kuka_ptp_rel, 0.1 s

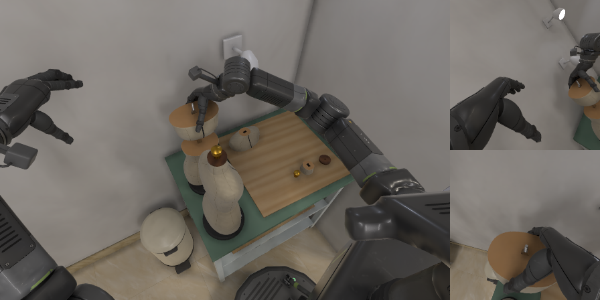R joints 90 34 -59 85 64 -84 79, 620 -133 1107, 7 51 -86, 92 -37 -15, 96, tips 24 -17 121, 23 102 122, 3 104 124, -18 102 120, -30 118 91. L joints 100 22 -30 51 87 -77 -29, 644 145 1317, 33 -47 -82, -47 67 -57, 96, tips 15 12 123, 21 -106 124, 4 -106 125, -13 -107 122, -28 -104 102. Torso joints 270. Base. Camera 164 170 1640, 44 -41 -80, -72 -70 -3

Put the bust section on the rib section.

R: PTP_REL {A1 -0.44, A2 0.18, A3 -0.04, A4 0.34, A5 -0.21, A6 0.27, A7 0.14}
R: GRIP(90.4)
